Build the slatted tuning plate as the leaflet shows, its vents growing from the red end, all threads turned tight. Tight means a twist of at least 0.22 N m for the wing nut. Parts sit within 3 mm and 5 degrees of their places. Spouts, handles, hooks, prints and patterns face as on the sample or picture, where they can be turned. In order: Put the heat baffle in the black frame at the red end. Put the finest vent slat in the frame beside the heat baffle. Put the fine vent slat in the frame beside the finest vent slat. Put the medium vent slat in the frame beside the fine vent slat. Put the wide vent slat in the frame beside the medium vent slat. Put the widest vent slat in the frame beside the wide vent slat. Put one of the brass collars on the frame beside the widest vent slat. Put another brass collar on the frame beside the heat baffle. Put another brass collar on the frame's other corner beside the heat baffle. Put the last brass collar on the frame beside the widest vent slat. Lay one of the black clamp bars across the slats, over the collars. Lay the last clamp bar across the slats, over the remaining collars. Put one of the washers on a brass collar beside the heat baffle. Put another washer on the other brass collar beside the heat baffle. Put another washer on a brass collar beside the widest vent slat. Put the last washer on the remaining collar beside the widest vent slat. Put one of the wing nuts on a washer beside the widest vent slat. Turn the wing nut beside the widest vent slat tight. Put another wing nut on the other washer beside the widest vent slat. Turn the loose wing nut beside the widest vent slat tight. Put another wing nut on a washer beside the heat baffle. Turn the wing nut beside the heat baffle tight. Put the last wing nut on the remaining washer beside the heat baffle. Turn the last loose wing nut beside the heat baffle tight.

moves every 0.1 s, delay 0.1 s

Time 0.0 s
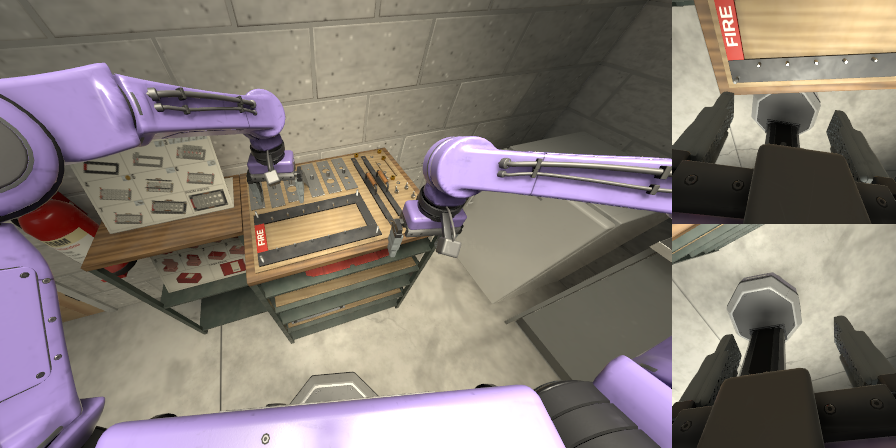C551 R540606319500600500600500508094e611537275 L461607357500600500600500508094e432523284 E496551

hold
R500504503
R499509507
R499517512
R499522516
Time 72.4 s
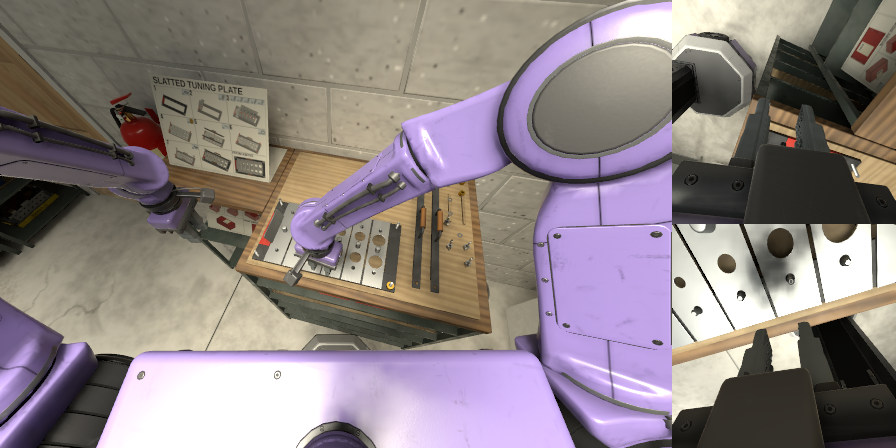C558 R488643306500600499593499464029e538524291 L408630324500600499502501600028e417511269 E500558

L501499500 B500500573
B500500565
B500500557
B500500549
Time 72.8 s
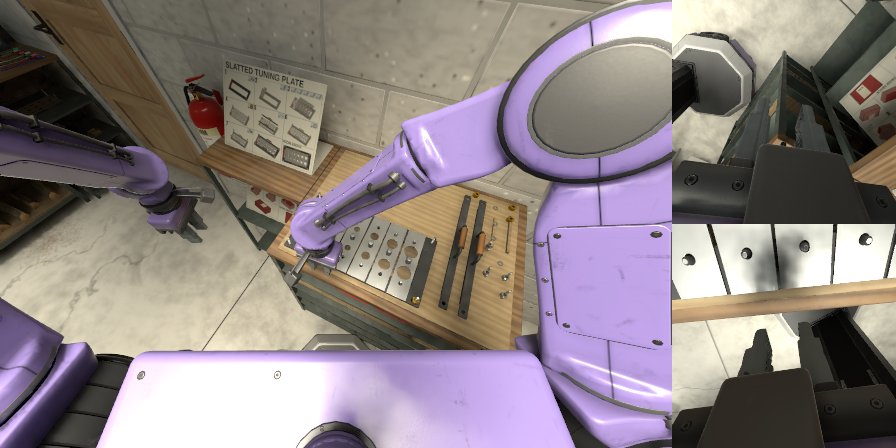C558 R488643306500600499593499464029e539524290 L408630324500600499502501600028e418511270 E500558

R501500500 L501500501 B500500539
R501500500 L501500501 B500500528
L501500501500501500500 B500500517
R502500500500501500500 L502500501
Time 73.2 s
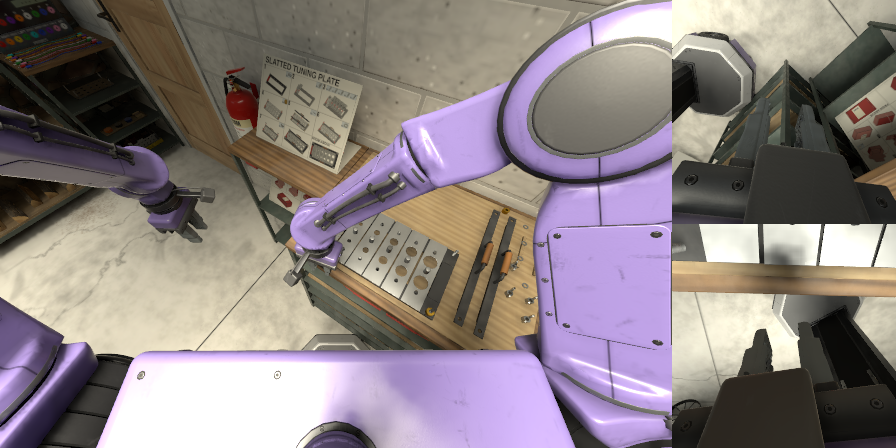C558 R488643306500600500593499464029e540524290 L409630324500600499502501600028e418511271 E500558

hold
hold
hold
hold
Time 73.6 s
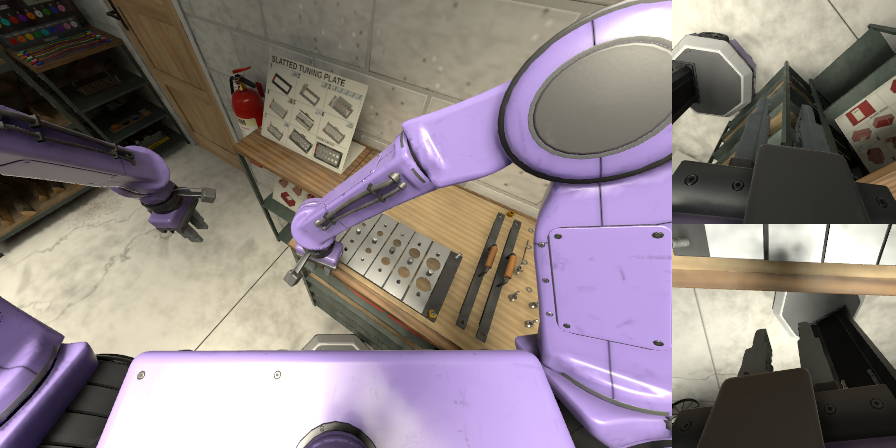C558 R488643306500600499593499463029e540524289 L409630324500600499503501600028e418511271 E500558

hold
R505494501500500500505
R512489502
R527488505
R542493507501501500500
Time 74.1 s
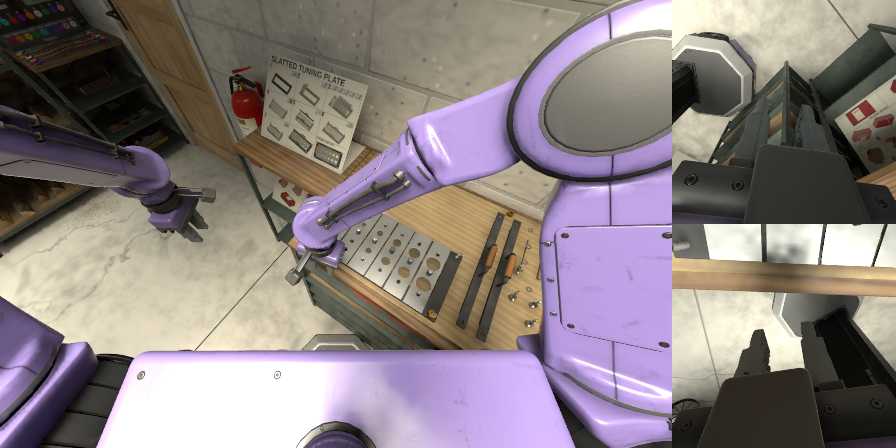C558 R491640306500600500593499463034e544521288 L409630324500600499503501600028e418511271 E500558

R556497511e539489495
R564499512501501499500e543491495
R567500513501501499500e546493494
R568500513501502499500e546494492
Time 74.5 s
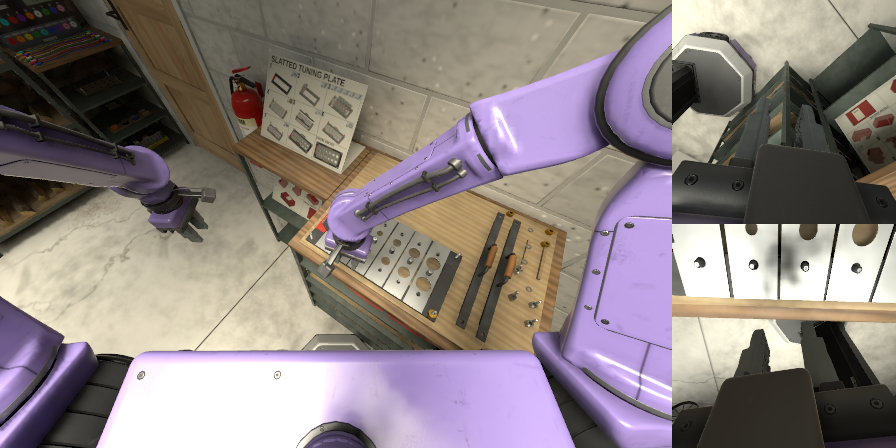C558 R510639310500600501593500462034e559518287 L409630324500600499503501600028e418511271 E500558

R568500513501502499500e546496489
R569500513e546498487
R569500513502501498500e546501485
R569500513
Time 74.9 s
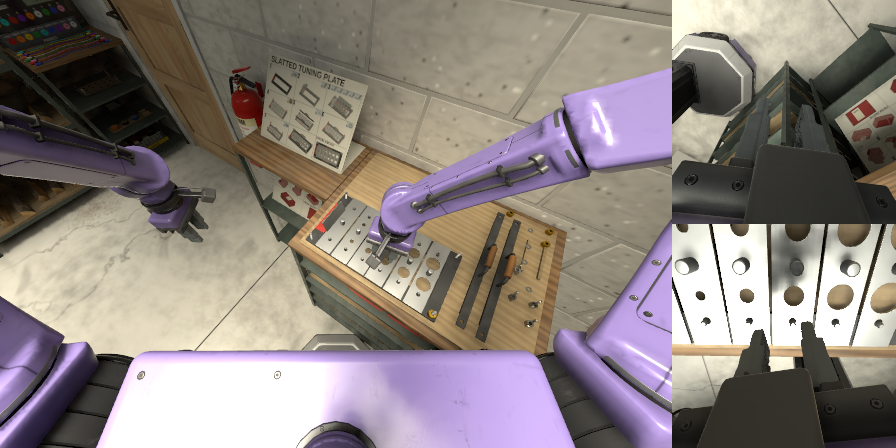C558 R531639314501600502592500461034e572517284 L409630324500600499503501600028e418511271 E500558

R568500513502501498500
R569500514501502499500
R569500514501502499500e542510478
R569500514501502499500e542513476
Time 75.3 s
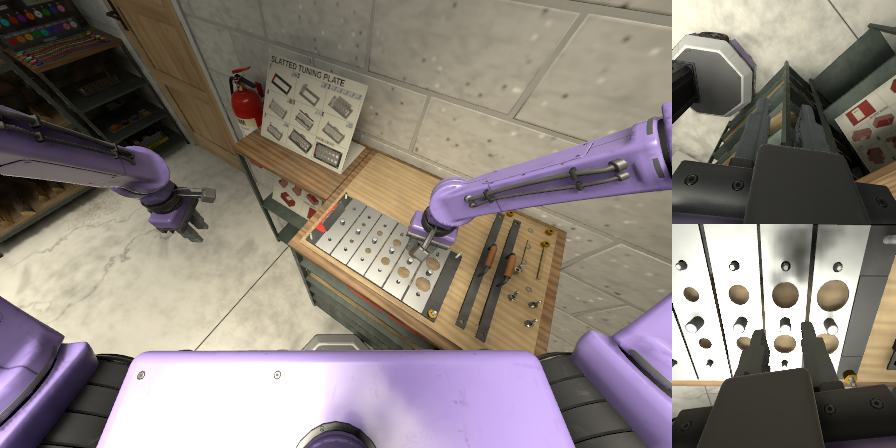C558 R558639319501600504591501459034e592519275 L409630324500600499503501600028e418511271 E500558

R569500513502501498500e539514476
R569500514e534515477
R569500514501501498500e532516478
R570500514501501498500e528517480
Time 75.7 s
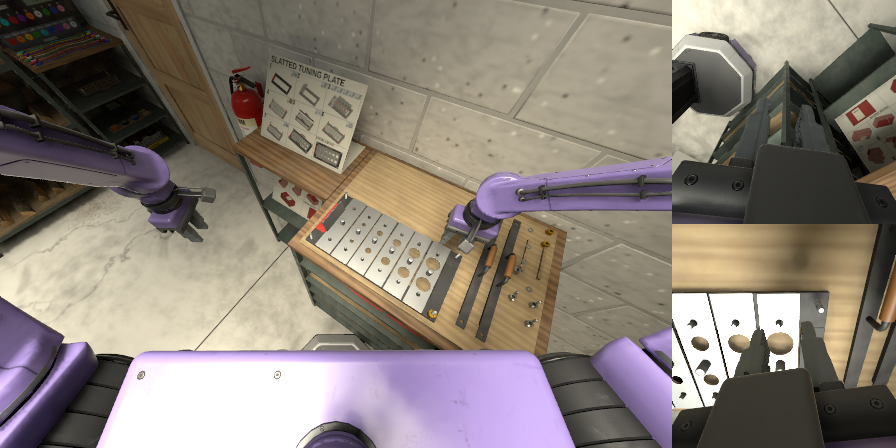C558 R582639324502600505591501458034e606525266 L409630324500600499503501600028e418511271 E500558

R570499514501502498500e525518482
R570499514e523519484
R570500513501502498500
R570500513e513514495
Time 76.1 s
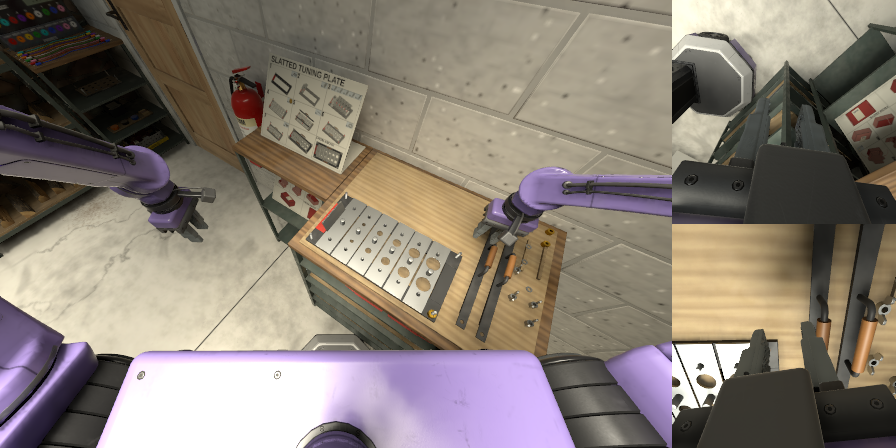C558 R606639329502600506590501457034e615532260 L409630324500600499503501600028e418511271 E500558

R570500514502501498500
R570499514502501498500
R569499514
R570499513501502499500e515529502
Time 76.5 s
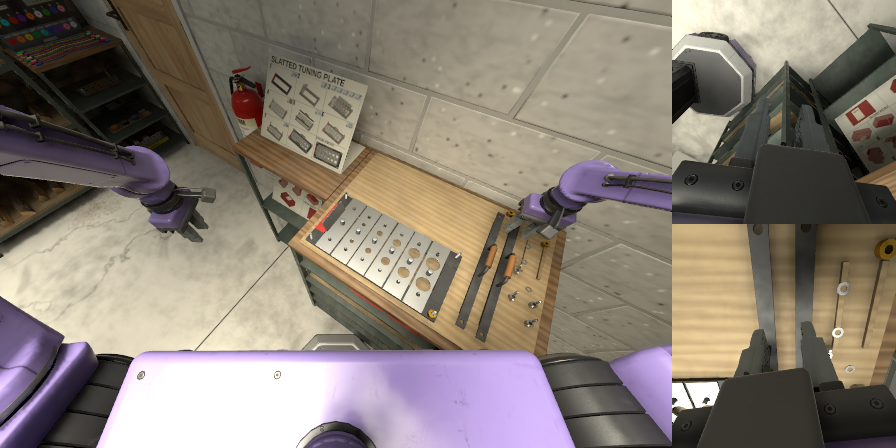C558 R630639334504600508590500456034e620539260 L409630324500600499503501600028e418511271 E500558

R570499514501502499500e514532506
R569500514502502499500e512534510
R562504513e507531516
R553510510501501498500e503529519
